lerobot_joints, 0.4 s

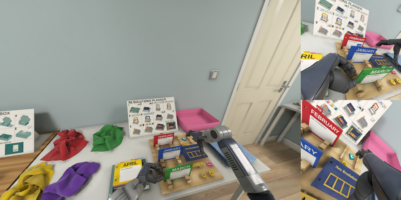R joints 69 50 -57 92 46 -79 0, 522 -397 75, 0 0 -100, 100 0 0, 96, tips 15 -36 106, 21 130 107, 4 130 108, -12 131 105, -30 123 86. L joints 36 24 -89 111 8 -48 86, 405 -131 78, 0 -83 -56, -100 -1 0, 11, tips 15 -34 124, 24 -60 125, 6 -60 125, -10 -40 66, -21 -39 60. Torso joints 479. Base. Head -12 24. Camera 123 -21 615, 89 -19 -41, -21 -98 0
{"right_j1.pos": 69.2, "right_j2.pos": 50.3, "right_j3.pos": -57.0, "right_j4.pos": 91.9, "right_j5.pos": 46.1, "right_j6.pos": -79.1, "right_j7.pos": 0.0, "right_grip.pos": 100, "right_thumb_x.pos": 15.1, "right_thumb_y.pos": -36.3, "right_thumb_z.pos": 106.4, "right_index_x.pos": 20.9, "right_index_y.pos": 129.7, "right_index_z.pos": 106.8, "right_middle_x.pos": 3.7, "right_middle_y.pos": 130.0, "right_middle_z.pos": 108.2, "right_ring_x.pos": -12.2, "right_ring_y.pos": 130.8, "right_ring_z.pos": 104.9, "right_little_x.pos": -29.9, "right_little_y.pos": 122.8, "right_little_z.pos": 86.1, "left_j1.pos": 36.1, "left_j2.pos": 23.8, "left_j3.pos": -88.9, "left_j4.pos": 111.0, "left_j5.pos": 8.2, "left_j6.pos": -48.1, "left_j7.pos": 86.2, "left_grip.pos": 12, "left_thumb_x.pos": 14.8, "left_thumb_y.pos": -33.9, "left_thumb_z.pos": 124.3, "left_index_x.pos": 24.1, "left_index_y.pos": -60.2, "left_index_z.pos": 125.0, "left_middle_x.pos": 6.4, "left_middle_y.pos": -59.9, "left_middle_z.pos": 125.0, "left_ring_x.pos": -9.8, "left_ring_y.pos": -40.1, "left_ring_z.pos": 66.0, "left_little_x.pos": -20.9, "left_little_y.pos": -39.0, "left_little_z.pos": 59.9, "t1.pos": 478.9, "forward.pos": 0.0, "left.pos": 0.0, "turn_left.pos": 0.0, "pan.pos": -12.0, "tilt.pos": 24.0}

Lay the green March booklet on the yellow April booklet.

{"right_j1.pos": 69.2, "right_j2.pos": 50.3, "right_j3.pos": -57.0, "right_j4.pos": 92.0, "right_j5.pos": 46.1, "right_j6.pos": -79.1, "right_j7.pos": 0.0, "right_grip.pos": 100, "right_thumb_x.pos": 14.9, "right_thumb_y.pos": -36.7, "right_thumb_z.pos": 106.3, "right_index_x.pos": 20.9, "right_index_y.pos": 129.7, "right_index_z.pos": 106.7, "right_middle_x.pos": 3.7, "right_middle_y.pos": 130.2, "right_middle_z.pos": 108.2, "right_ring_x.pos": -12.1, "right_ring_y.pos": 130.9, "right_ring_z.pos": 104.8, "right_little_x.pos": -30.5, "right_little_y.pos": 125.0, "right_little_z.pos": 82.8, "left_j1.pos": 28.4, "left_j2.pos": 22.5, "left_j3.pos": -84.4, "left_j4.pos": 107.0, "left_j5.pos": 4.2, "left_j6.pos": -46.8, "left_j7.pos": 88.8, "left_grip.pos": 12, "left_thumb_x.pos": 14.8, "left_thumb_y.pos": -33.7, "left_thumb_z.pos": 124.3, "left_index_x.pos": 24.1, "left_index_y.pos": -60.2, "left_index_z.pos": 124.9, "left_middle_x.pos": 6.3, "left_middle_y.pos": -59.2, "left_middle_z.pos": 125.0, "left_ring_x.pos": -9.8, "left_ring_y.pos": -40.1, "left_ring_z.pos": 66.0, "left_little_x.pos": -20.6, "left_little_y.pos": -39.1, "left_little_z.pos": 60.1, "t1.pos": 478.9, "forward.pos": 0.0, "left.pos": 0.0, "turn_left.pos": 0.0, "pan.pos": -12.0, "tilt.pos": 24.0}
